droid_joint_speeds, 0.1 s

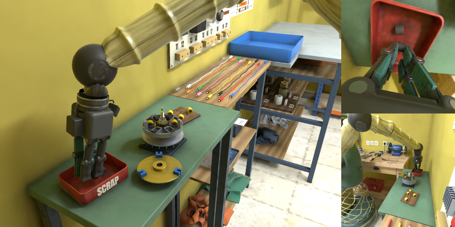R joints 130 14 43 87 -39 -53 -25, 833 22 897, 9 19 -98, -92 39 -1, 13. Torso joints 447. Camera 473 424 1294, 33 -83 -46, -93 -37 -1

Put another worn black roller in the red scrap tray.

[0.00, 0.00, 0.00, 0.00, 0.00, 0.00, 0.00, 1.00, 0.000]
